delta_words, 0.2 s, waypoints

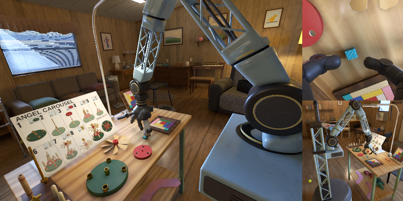R -74 447 690, -3 100 3, -44 -4 90, 40, tips 0 -33 158, 30 125 157, 0 30 160, -30 125 157. Base. Camera 493, -2 35 94, 100 7 0

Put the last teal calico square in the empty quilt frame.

R down 5 ccw 18 open 1t500500500i500500501m500501500r500500500
